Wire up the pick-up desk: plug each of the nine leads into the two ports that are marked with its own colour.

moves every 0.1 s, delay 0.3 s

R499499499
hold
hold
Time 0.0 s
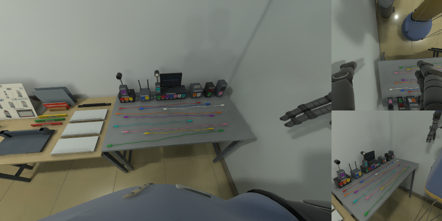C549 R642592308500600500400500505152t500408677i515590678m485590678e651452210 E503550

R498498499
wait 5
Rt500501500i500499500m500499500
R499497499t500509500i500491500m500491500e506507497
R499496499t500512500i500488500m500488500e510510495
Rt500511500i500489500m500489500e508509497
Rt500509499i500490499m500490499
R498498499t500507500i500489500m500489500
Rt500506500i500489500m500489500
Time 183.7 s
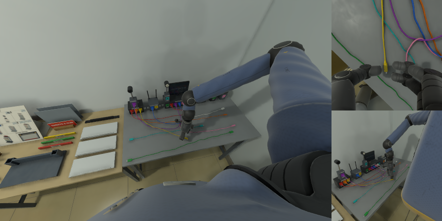C550 R535698348503600498544500590022t500477659i515522660m485522660e624556364 E488550

hold
hold
R500510500
R502520500498501500500
R502525499e503516498
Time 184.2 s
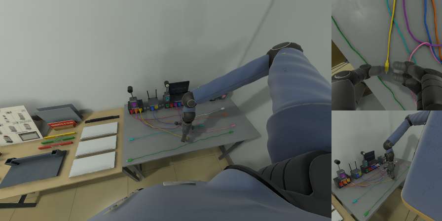C550 R536699347503600499534500594022t500477659i515522660m485522660e624557364 E488550

R501520500499501501500t500504500i500496500m500496500e502513497
R500515499t500505500i500495500m500495500e501510498
R499508499i500495500m500495500
R499502499t500504500i500495500m500495500
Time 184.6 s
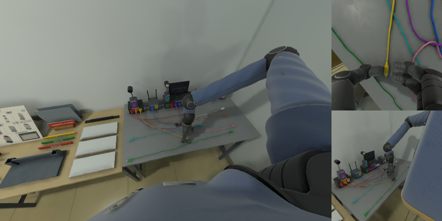C550 R536706348503600496535502593022t500477659i515522660m485522660e623562364 E488550

Rt500503500i500496501m500495500
R500501498t500503500i500496501m500495500
Rt500503500i500496501m500495500
Rt500499500i500496501m500501500
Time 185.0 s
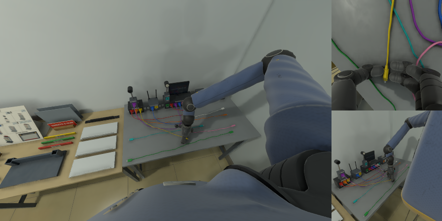C550 R536710348502600496536502593012t500482659i515517659m485516660e623564364 E488550

Ri500496501m500501500
Ri500496501
Ri500496501
Rt500501500i500501501
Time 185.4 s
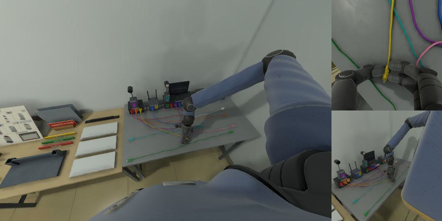C550 R536710348502600497536502593006t500484659i515513659m485513660e623564364 E488550

R500500498t500509496i500495498m500493497
R500497498t500517491i500489494m500487493
R499491498500503500500t500521487i500485491m500483490
R497483500501510499500i500484490m500483490
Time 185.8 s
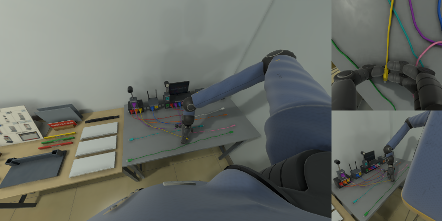C550 R536710348502600497536502593007t500483659i515510659m485514660e623564364 E488550

R496477502501519499500i500484491m500483491
R494474504501528499500t500519488
R493475504501533499500t500519487e503488499
R490476506502535498500i500483490m500483490e496489503
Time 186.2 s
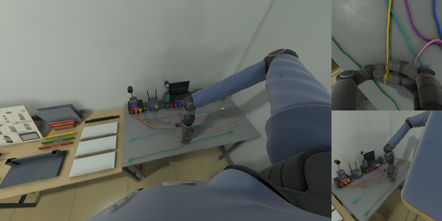C550 R536707348502600497541502591002t500487658i515510659m485512659e624563364 E488550

R488479509502536498500e493490504
R486484510501535498500
R486489512501535498500
R485492513501535497500
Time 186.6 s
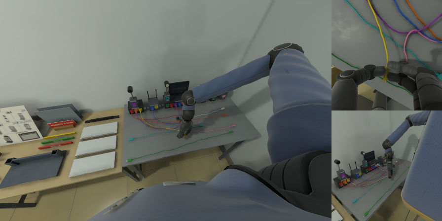C550 R533697350502600498577500564001t500487658i515510660m485512660e624557364 E488550

R484494513501536497500
R481496514500536498500e483500508
R481497515500535498500e486502507
R480497517500535498500e484503507
